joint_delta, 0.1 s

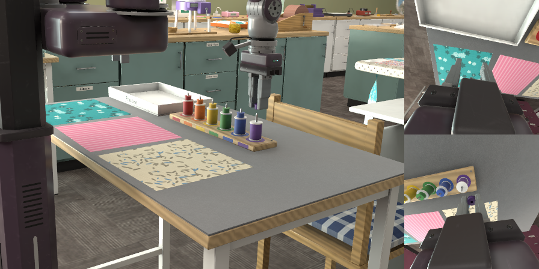R joints 2 27 44 98 -2 12 1, 382 -199 116, -1 -1 -100, -1 -100 1, 19. L joints 35 23 34 111 0 12 -35, 312 363 160, 0 0 -100, -1 -100 0, 46. Torso joints 814. Base. Camera -456 -1074 378, 58 76 -28, 80 -60 3

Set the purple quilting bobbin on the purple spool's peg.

R471527489468521513509497 L500500500500502500498500 B500500500
